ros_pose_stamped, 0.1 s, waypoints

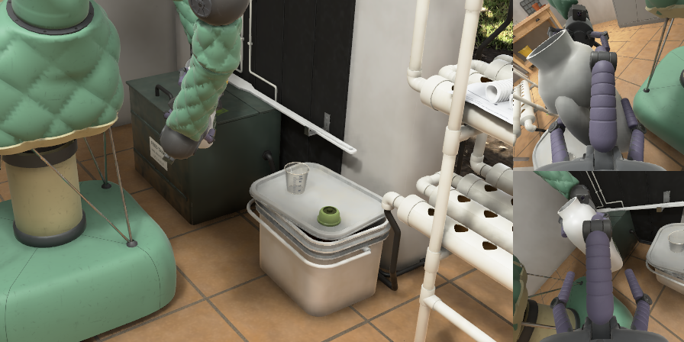R 321 -191 520, 60 78 -18, 80 -60 4, 102. L 347 -113 506, -60 -78 -17, -80 60 3, 94. Camera -378 -1503 1187, 48 73 -49, 84 -54 2
right_pose: {position: {x: 0.3214, y: -0.1911, z: 0.5198}, orientation: {x: -0.680, y: -0.355, z: -0.581, w: 0.273}}
right_gripper: {position: 0.1017}
left_pose: {position: {x: 0.3473, y: -0.1127, z: 0.5063}, orientation: {x: 0.351, y: -0.680, z: 0.277, w: 0.581}}
left_gripper: {position: 0.0935}

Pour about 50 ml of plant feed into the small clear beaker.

right_pose: {position: {x: 0.3386, y: -0.1685, z: 0.5127}, orientation: {x: -0.682, y: -0.357, z: -0.580, w: 0.268}}
left_pose: {position: {x: 0.3475, y: -0.1130, z: 0.5058}, orientation: {x: 0.352, y: -0.680, z: 0.276, w: 0.581}}
left_gripper: {position: 0.0844}
